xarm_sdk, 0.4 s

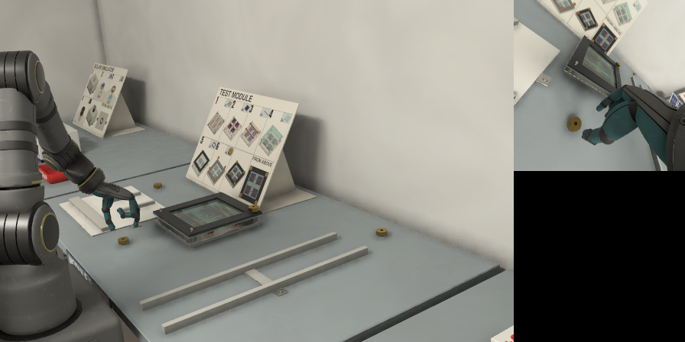R 320 268 55, 1 0 -100, 93 -37 0, 26, tips 13 13 105, 13 66 105, 6 37 62. Base. Camera -78 -994 565, 50 81 -30, 84 -54 -8
arm.set_servo_cartesian([319.5, 268.1, 54.7, 179.7, -0.1, 68.2])
arm.set_gripper_position(273)
arm.move_thumb(12.5, 12.7, 104.6)
arm.move_index(12.6, 65.7, 105.5)
arm.move_middle(5.6, 36.5, 62.1)
base.move(0.0, 0.0, 0.0)

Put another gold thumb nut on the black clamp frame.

arm.set_servo_cartesian([310.7, 271.1, 45.4, 179.8, 0.1, 67.4])
arm.set_gripper_position(271)
arm.move_thumb(12.4, 12.5, 104.6)
arm.move_index(12.6, 65.5, 105.5)
arm.move_middle(5.6, 36.6, 62.2)
base.move(0.1, -0.1, 0.0)
